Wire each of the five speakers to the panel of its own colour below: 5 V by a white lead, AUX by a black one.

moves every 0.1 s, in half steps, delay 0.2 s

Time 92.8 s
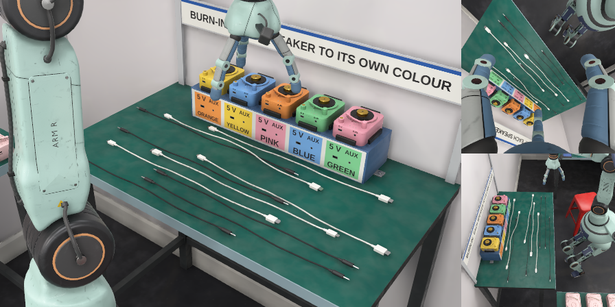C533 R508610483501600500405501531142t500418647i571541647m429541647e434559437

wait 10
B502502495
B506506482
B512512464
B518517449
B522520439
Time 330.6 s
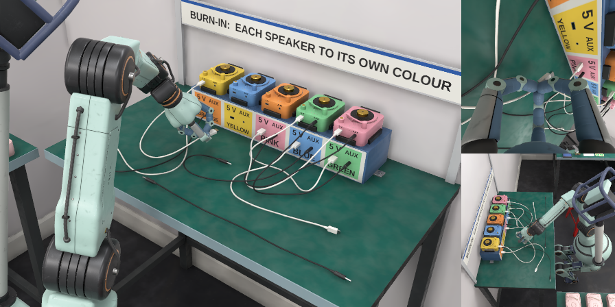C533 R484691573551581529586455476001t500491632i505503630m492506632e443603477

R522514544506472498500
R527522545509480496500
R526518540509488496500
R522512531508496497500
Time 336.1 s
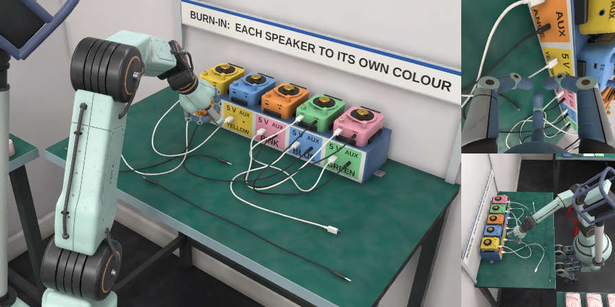C533 R487686582538584539591459500018t500483632i515508633m485508633e444604478

R475502461495464511500
R475502459495464511500
R475502459497464512500
R475504459495464511500
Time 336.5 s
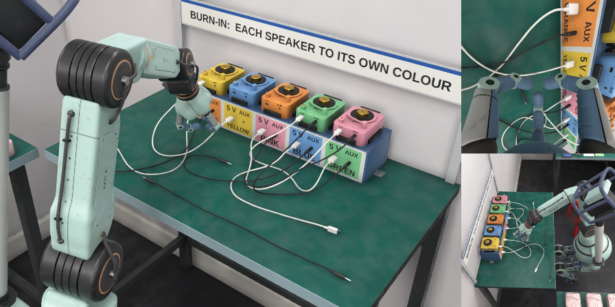C533 R481687573520588544591466526018t500483632i515509633m485509633e441601468

R474504460495462511500
R474502460497462510500
R474502457497462507500
R473502455497462507500
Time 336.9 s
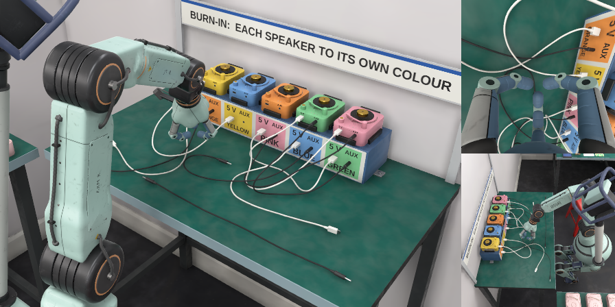C533 R474687564501590545582474551018t500483632i515509633m485509633e438600463

R475502454496462505500
R476502456498462504500
R475502454500462503500
R473502453498462501500
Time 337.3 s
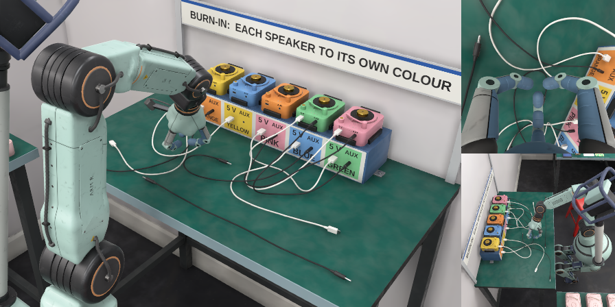C533 R468688554486590541566477572018t500483632i515509633m485509633e435599459

R473502453498462501500
R475504454498462501500
R476502453500462500500
R476506453500462500500
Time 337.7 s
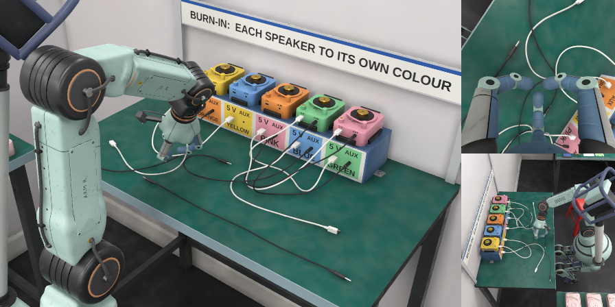C533 R462688543474590535543478588018t500483632i515509633m485509633e431599456

R478524459498468501500
R482544468498474501500
R490548483500484500500
R497542492
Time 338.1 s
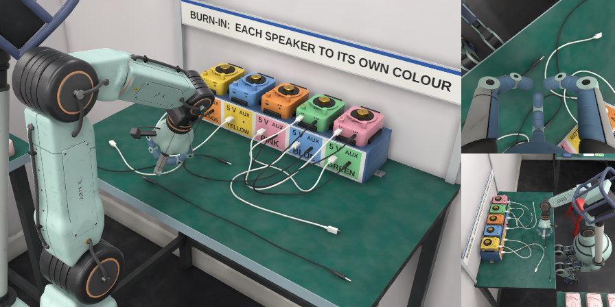C533 R457694534466590528520478596018t500483632i515509633m485509633e430599455

R500526497
hold
hold
hold
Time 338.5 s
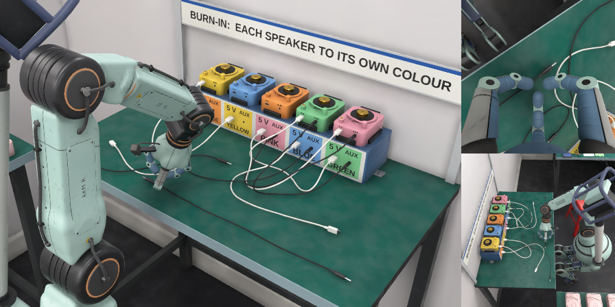C533 R457699533465590527517478596018t500483632i515509633m485509633e432599457

R487504509
R476512517
R473520517500498500500
R479522512
R489522508
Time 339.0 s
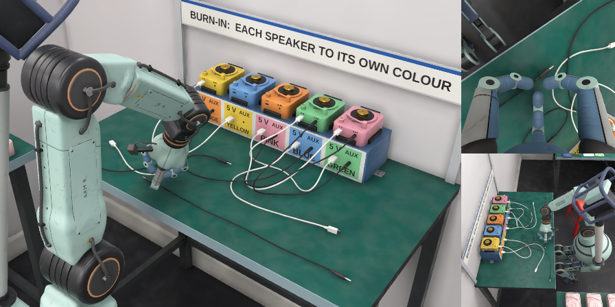C533 R453701536466590527517478596018t500483632i515509633m485509633e433599458

R497518502
R500510500
hold
hold
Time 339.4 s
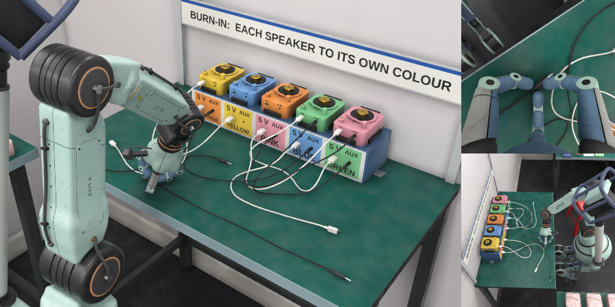C533 R451705537465590526517478596018t500483632i515509633m486509632e435599459

Rt500504500i496498500m504497500
hold
Rt500504500i496498500
Rt500504500i496498500m503498500
Rt500501500i497498499m502499499
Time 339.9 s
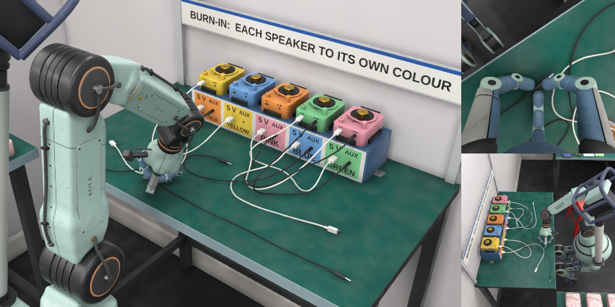C533 R451706537465590527517478596012t500487632i513507633m489507632e435599459

Rt500503499i494497497m505497497
Rt500504497i492495495m507496495
Ri493496496
Ri497498499m505496496
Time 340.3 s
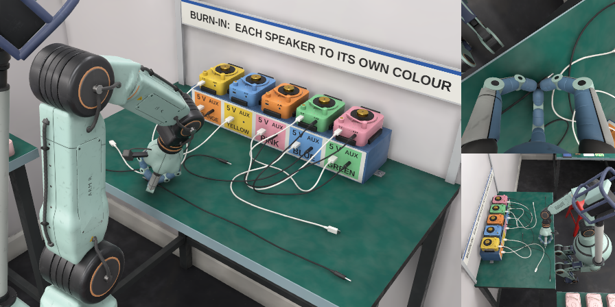C533 R451705537465590527517478596005t500489632i509505631m491506632e435599460

Rt500503498i501501502m504496497
Ri501502503
Rt500504498m504496497
Rm504496497
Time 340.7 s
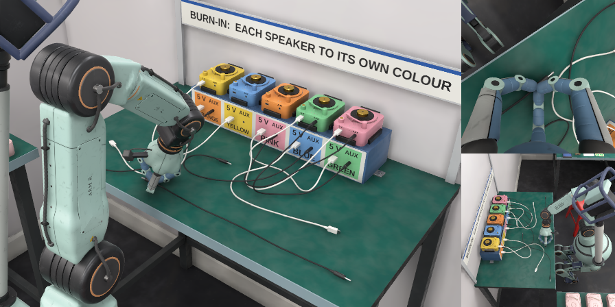C533 R451706537465590527517478596002t500489632i506503629m492505632e435599460

Rt500503498i498499500m504497497
R500502500
Rm504497497
Rt500502499i499500501m504497498
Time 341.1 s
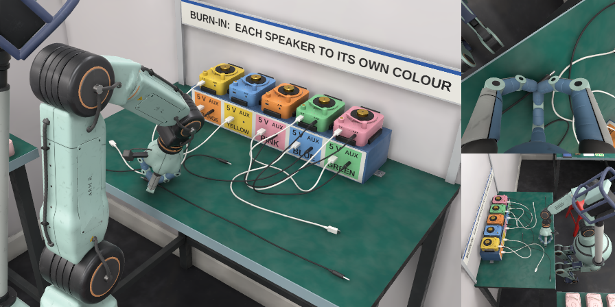C533 R451706537465590527517478596001t500490632i506503630m492505632e435599460

hold
R500498500i500500501m503498498
R498494501
R500484500t500504498i498499499m505497497
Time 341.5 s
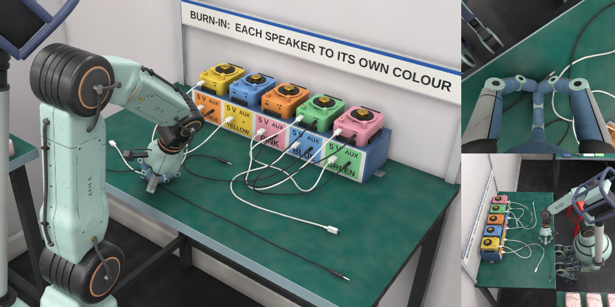C533 R451706537465590527517478596001t500490632i506503630m492505632e435599459

R503472498
R505466497
R505466497i497499499m505496496
R503474498
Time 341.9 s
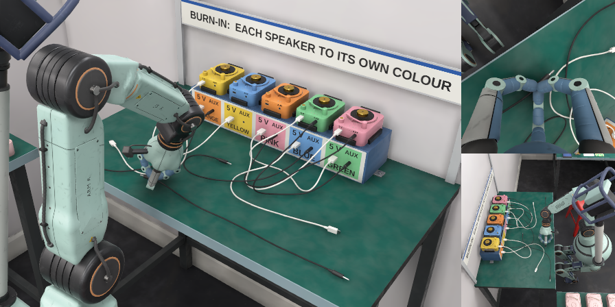C533 R451701537465590527517478596001t500491632i506503630m492505633e433599457

hold
hold
hold
hold
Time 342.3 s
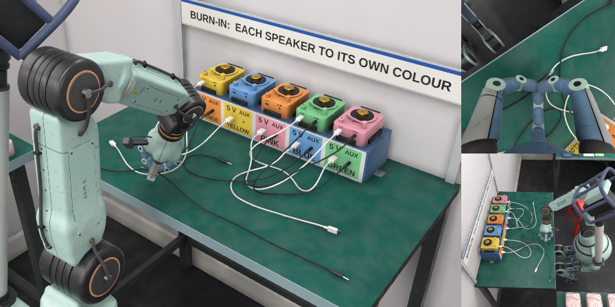C533 R452697536465590527517478596001t500491633i506503631m492505633e432599455

hold
hold
hold
hold
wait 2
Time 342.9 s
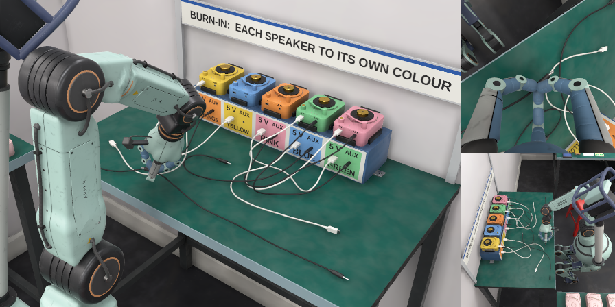C533 R452697536465590526517478596001t500491633i506503631m492505633e432599455

hold
hold
hold
hold
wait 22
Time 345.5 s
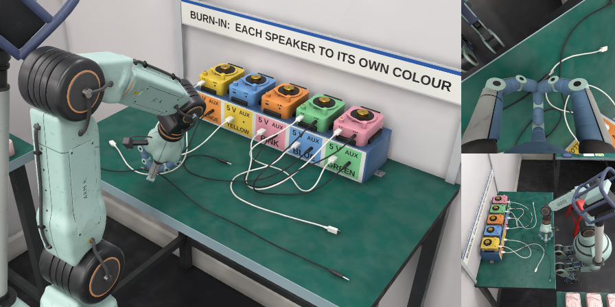C533 R452697536465590527517478596001t500491633i506503631m492505633e432599455

hold
hold
hold
hold
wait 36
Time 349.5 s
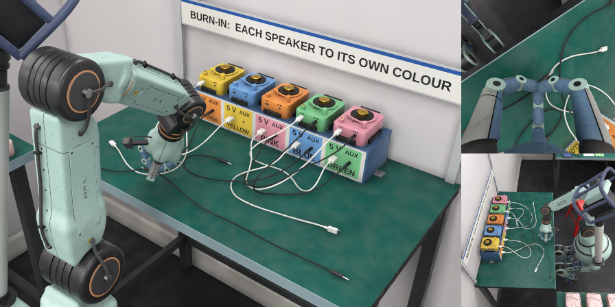C533 R452697536465590527517478596001t500491633i506503631m492505633e432599455

hold
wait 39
R502496506500506500500
R502492513501514502500
R505490521501524502500
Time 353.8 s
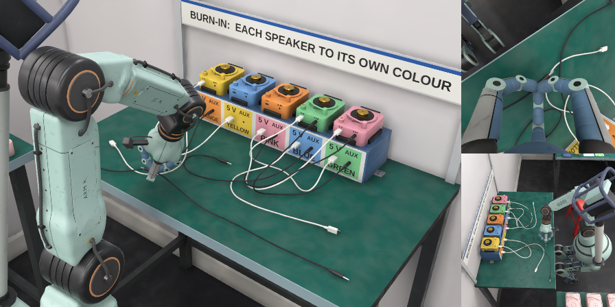C533 R452697536465590527517478596001t500491633i506503631m492505633e432599455

R507488527503532500500
R508486531504538502500
R506484533504538502500
R506484533503538500500
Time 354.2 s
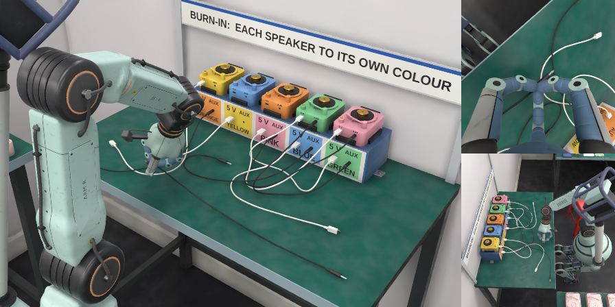C533 R453694542471589534536477590001t500491633i506503631m492505633e431599453

R506486533503538500500
R505486534503538500500
R503486535503536500500
R503486535503538500500
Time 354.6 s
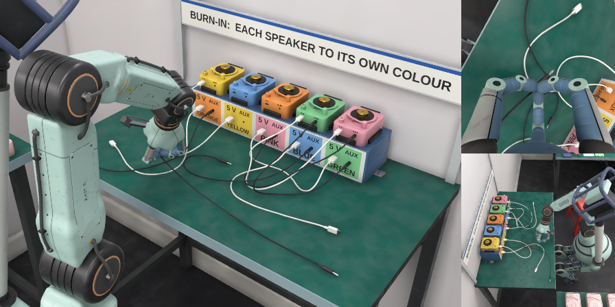C533 R455691549481588543560476576001t500491633i506503631m492505633e432599451

R503486535503538500500
R503486535503538500500
R501486536503538500500
R500486537503538500500
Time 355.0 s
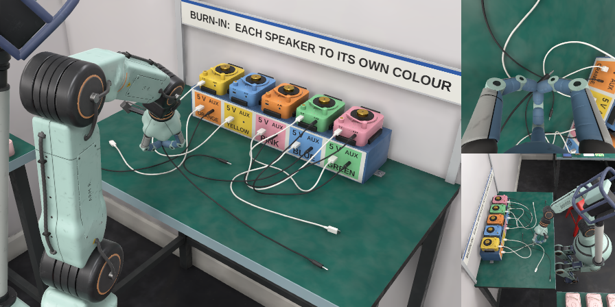C533 R456688557494587549579474556001t500491633i506503631m492505633e435599451

R500486537503538500500
R501488539501538502500
R501488539501538502500
R501488539502538499500
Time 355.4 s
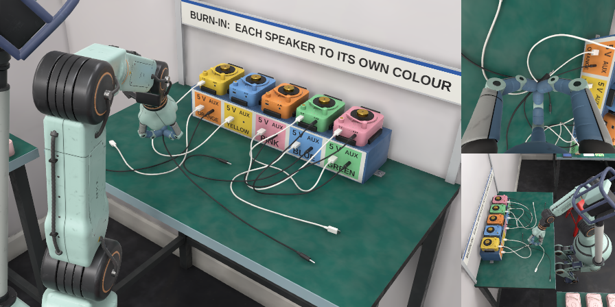C533 R457685566508586550592474531001t500491633i506503631m492505633e439600455

R498488538502540499500
R496488540500540500500
R498488541500538500500
R497488544502538499500
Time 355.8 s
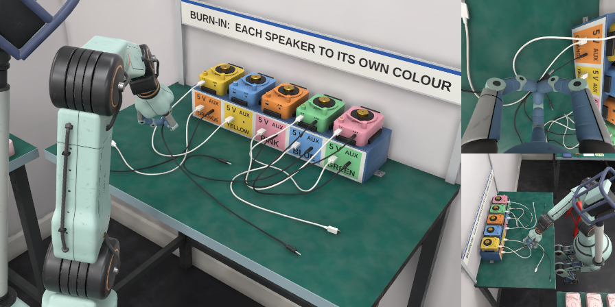C533 R457682574521586546597474503001t500491633i506503631m492505633e441601464

R496488542502538499500
R494488543500538500500
R495488545500538500500
R496490542500538500500
